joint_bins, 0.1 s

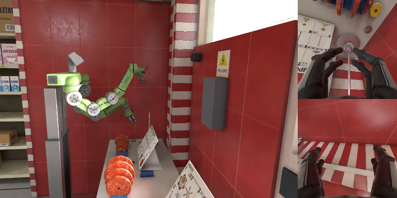R joints -19 54 50 45 72 -98 9, 647 179 772, 44 86 -26, 12 23 97, 126, tips 18 -74 147, 18 74 147, -18 74 147, -18 -74 147. L joints 8 -20 65 77 39 -122 -43, 544 276 271, 39 11 -91, -25 97 1, 23, tips 19 20 146, 18 -19 146, -18 -19 146, -18 19 146. Torso joints 773. Base. Camera 484 -1673 864, 11 98 -17, 99 -11 1

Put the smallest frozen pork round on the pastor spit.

128 128 128 128 128 128 128 255 128 128 128 128 128 128 128 128 128 128 128 128 124 113 142 136 135 114 139 47 128 128 128 128 128 128 128 128 128 128 128 128 128 128 128 128
